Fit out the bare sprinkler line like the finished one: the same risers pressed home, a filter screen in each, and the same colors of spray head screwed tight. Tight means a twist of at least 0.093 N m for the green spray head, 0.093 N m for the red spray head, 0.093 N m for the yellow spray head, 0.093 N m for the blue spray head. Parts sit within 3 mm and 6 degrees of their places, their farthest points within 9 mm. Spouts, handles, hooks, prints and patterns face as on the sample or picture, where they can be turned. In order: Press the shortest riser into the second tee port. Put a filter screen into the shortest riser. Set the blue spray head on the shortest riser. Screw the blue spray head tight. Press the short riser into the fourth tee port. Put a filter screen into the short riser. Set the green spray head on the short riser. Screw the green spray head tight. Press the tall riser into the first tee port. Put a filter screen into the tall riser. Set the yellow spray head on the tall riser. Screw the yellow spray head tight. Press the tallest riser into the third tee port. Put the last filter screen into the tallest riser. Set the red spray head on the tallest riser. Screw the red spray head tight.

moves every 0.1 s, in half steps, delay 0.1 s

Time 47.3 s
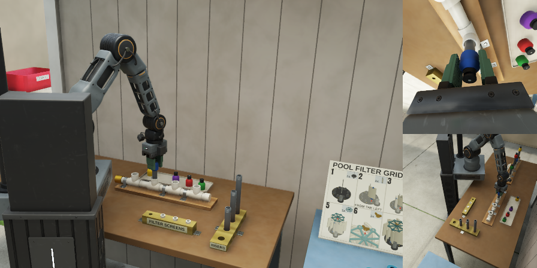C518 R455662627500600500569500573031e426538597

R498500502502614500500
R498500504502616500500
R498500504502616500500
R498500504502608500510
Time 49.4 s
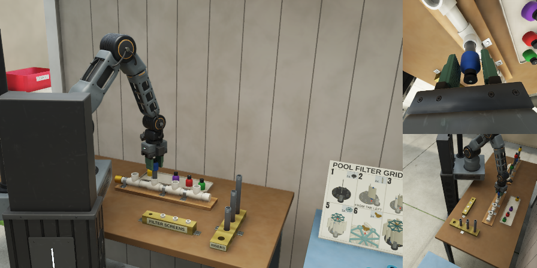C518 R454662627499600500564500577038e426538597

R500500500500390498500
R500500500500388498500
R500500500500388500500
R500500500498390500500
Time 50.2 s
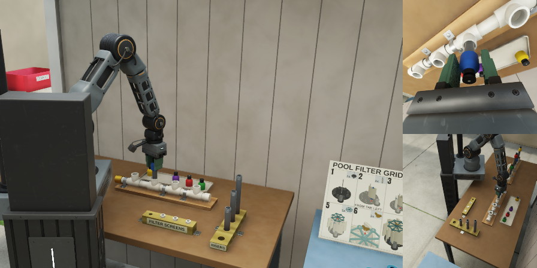C518 R454662627500600500421500561038e426538597

R500500502500390500500
R500500500500390500500
R500500500500390498500
R500500500500388498500
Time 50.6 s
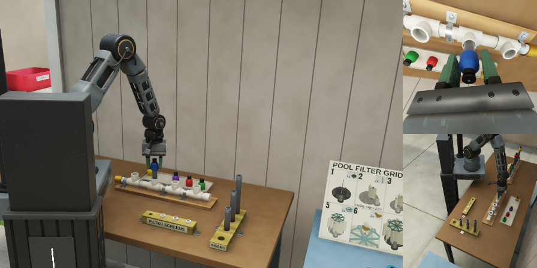C518 R454662627500600500401500486038e426538597

R500500500500388500500
R500500500498390500500
R500500500498398500500
R500500500500434500500
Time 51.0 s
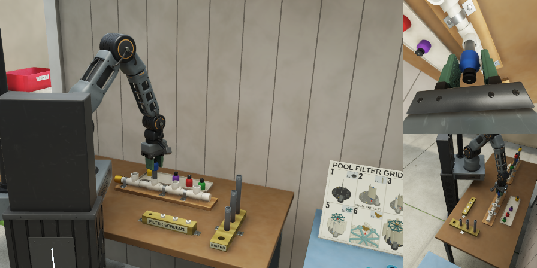C518 R454662627500600500441500419038e426538597

R500500500500474500500
hold
R500500500500500500489
hold
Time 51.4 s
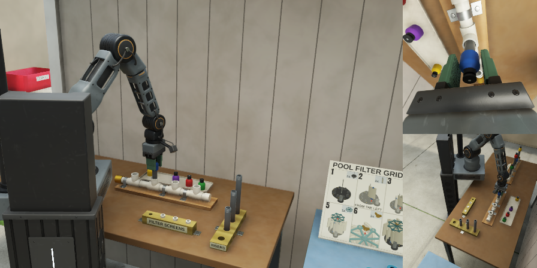C518 R454662627500600500459500409038e426538597

hold
hold
hold
hold
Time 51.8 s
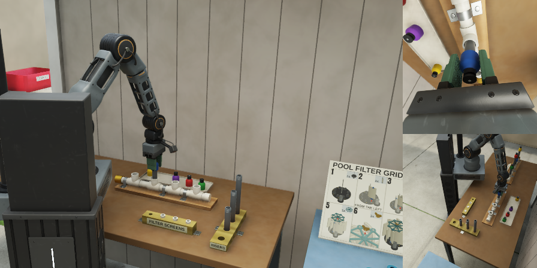C518 R454662627500600500459500409031e426538597

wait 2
R500500500500544500500
R500500500500590500500
R500500500500610500500
R500500500500610500500
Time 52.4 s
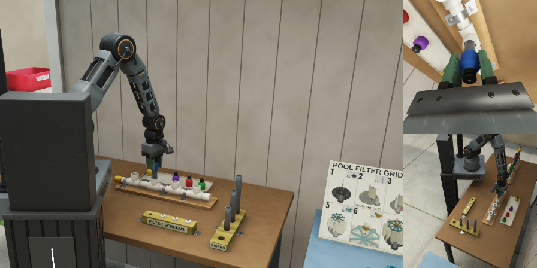C518 R454662627500600500433500426031e426538597

R498500500500610500500
R498500500500610500500
R498500500502610500500
R498500500502612500500
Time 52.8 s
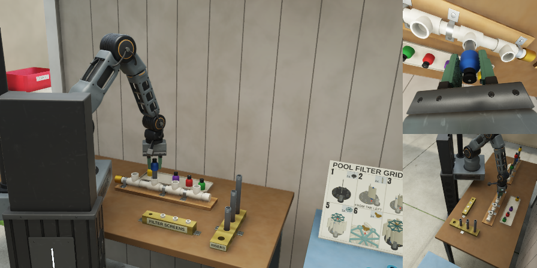C518 R455662627500600499400500496031e426538597

R498500500500612500500
R498500500500612500500
R498500500502610500500
R498500500502610500500
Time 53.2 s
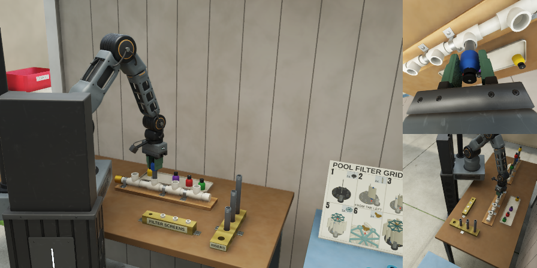C518 R455663627500600499428501570031e426538597

R496500500500610500500
R496500500500612500500
R496500500502612500500
R496500500502612500500
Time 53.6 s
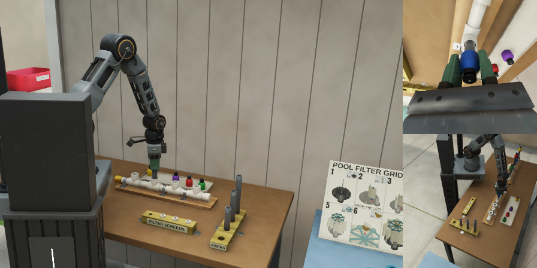C518 R455663627500600499500501600031e426538597

R496500502502610500500
R496500502502610500500
R498500502502610500500
R498500502502612500500
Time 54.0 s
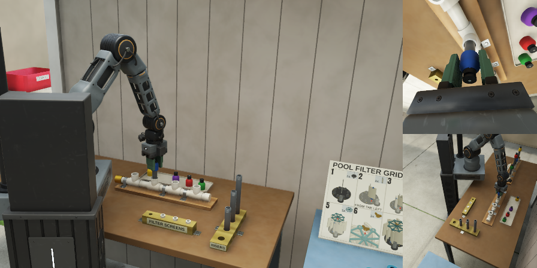C518 R455663627500600499572500569031e426538597

R498500502502612500500
R498500500502608500500
R500500498500464500500
hold
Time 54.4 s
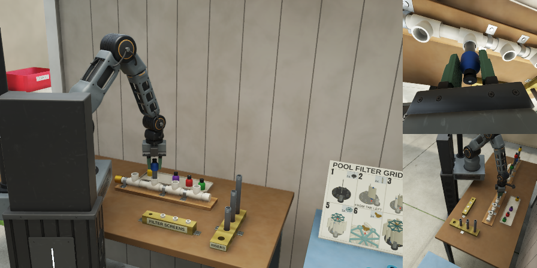C518 R455663627500600500600500499032e426538597

hold
hold
hold
R500500498498542500500
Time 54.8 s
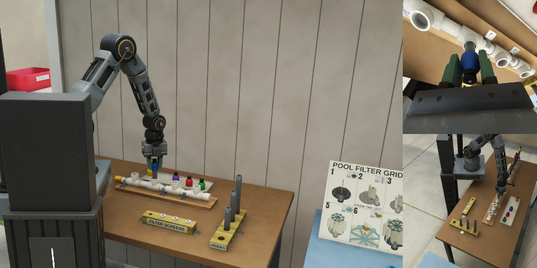C518 R454663627500600501595500533031e426538597

R500500498498584500500
R500500498498602500500
R500500498498598500500
R498500500498564500500
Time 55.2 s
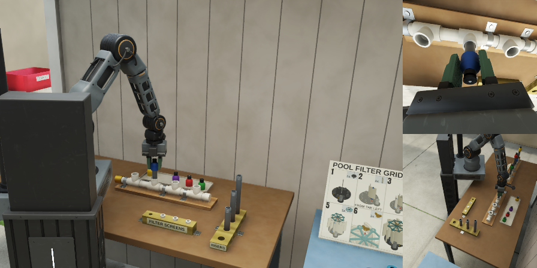C518 R455663627500600500599500487031e426538597

R500500502500528500500
hold
hold
R500500500500502500511
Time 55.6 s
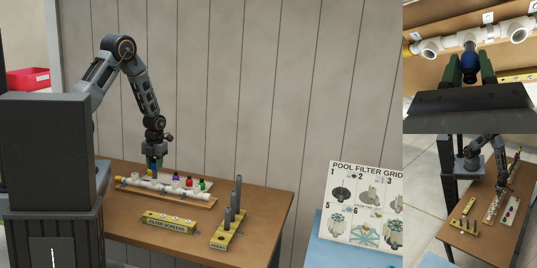C518 R455663627500600499591500460031e427538597

hold
hold
hold
R500500500500500500500
hold
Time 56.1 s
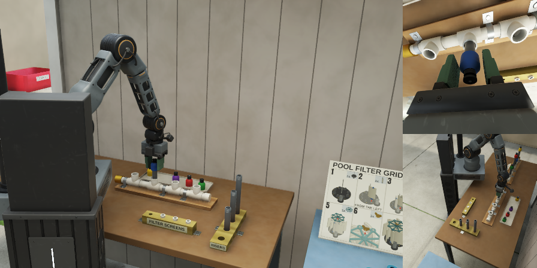C518 R455663627500600499591500459042e427538597

hold
R500472500500496500500
R500442500500494500500
R502416496500492500500
R505408488500488500492
